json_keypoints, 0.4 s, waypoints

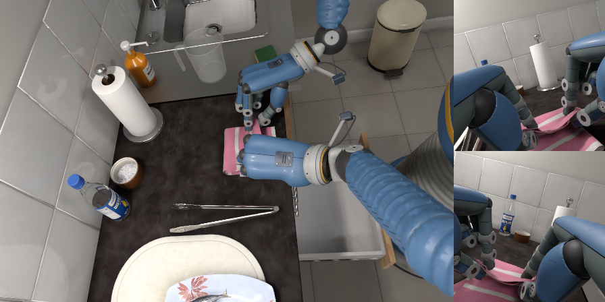R 744 -42 964, 42 36 -83, 89 3 46, 0, tips 27 50 197, 33 75 198, 11 72 100, -18 69 89. L 744 64 963, 42 -36 -83, -89 3 -46, 0, tips 23 -51 196, 33 -74 198, 11 -73 100, -19 -70 89. Camera 645 490 1774, 18 -48 -86, -98 0 -20
{"right": {"points": [693.5, -85.5, 1064.4, 734.9, -42.4, 959.8, 752.7, -41.9, 969.0], "thumb": [26.8, 49.7, 196.9], "index": [32.6, 75.1, 197.9], "middle": [10.8, 72.2, 99.5], "ring": [-18.5, 69.2, 89.0]}, "left": {"points": [693.6, 107.1, 1063.0, 734.9, 64.5, 958.2, 752.7, 63.8, 967.4], "thumb": [22.7, -51.4, 196.5], "index": [32.5, -74.2, 197.6], "middle": [11.2, -72.9, 99.7], "ring": [-19.3, -69.9, 88.7]}}

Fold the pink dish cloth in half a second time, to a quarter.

{"right": {"points": [693.8, -84.9, 1066.1, 734.7, -42.0, 961.3, 752.5, -41.4, 970.4], "thumb": [27.9, 59.1, 194.7], "index": [34.2, 65.8, 194.8], "middle": [10.8, 72.2, 100.6], "ring": [-18.5, 69.2, 90.0]}, "left": {"points": [694.7, 107.4, 1064.9, 734.7, 64.5, 959.8, 752.6, 63.6, 968.8], "thumb": [27.7, -60.3, 194.6], "index": [33.8, -65.5, 193.9], "middle": [11.2, -72.3, 101.2], "ring": [-19.3, -69.4, 89.4]}}
